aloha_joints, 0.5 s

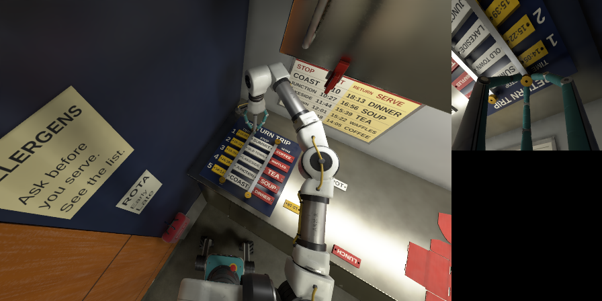R joints 118 11 -104 40 -76 102 -152, 731 -85 56, -7 -11 -99, 100 -1 -7, 23, tips 0 -18 199, 15 9 199, -16 9 199. Torso joints 202. Base. Camera 216 2 820, 45 5 -89, 10 -99 0
[2.051, 0.195, -1.808, 0.693, -1.325, 1.780, -2.661, 0.13, 0.000, -0.018, 0.199, 0.015, 0.009, 0.199, -0.016, 0.009, 0.199, 0.202, 0.000, 0.000, 0.000]

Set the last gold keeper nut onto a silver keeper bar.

[2.054, 0.216, -1.810, 0.731, -1.322, 1.756, -2.674, 0.13, 0.000, -0.018, 0.199, 0.016, 0.009, 0.199, -0.016, 0.009, 0.199, 0.201, 0.000, 0.000, 0.000]
